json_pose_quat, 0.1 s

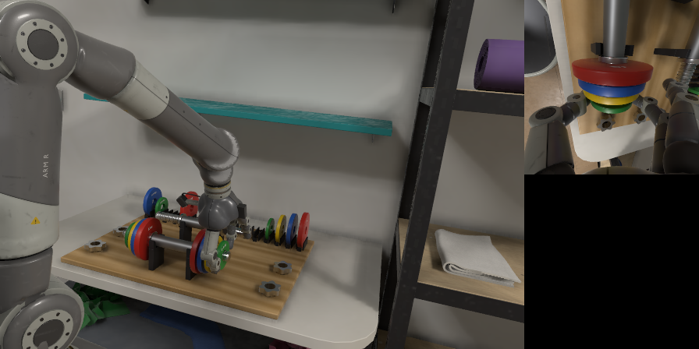R 493 -101 97, 28 2 -96, 96 7 28, 64, tips 0 -45 176, 30 94 177, 0 43 178, -30 94 177. Base. Camera -299 -486 522, 91 34 -24, 37 -92 9
{"arm": {"position": [0.493, -0.101, 0.097], "rotation": [0.097, 0.674, 0.725, 0.102], "gripper": 0.064, "thumb": [0.000, -0.045, 0.176], "index": [0.030, 0.094, 0.177], "middle": [0.000, 0.043, 0.178], "ring": [-0.030, 0.094, 0.177]}, "base": [0.000, 0.000, 0.000]}

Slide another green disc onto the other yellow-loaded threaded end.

{"arm": {"position": [0.492, -0.092, 0.097], "rotation": [0.097, 0.674, 0.725, 0.103], "gripper": 0.050, "thumb": [0.000, -0.036, 0.175], "middle": [0.000, 0.029, 0.176]}}
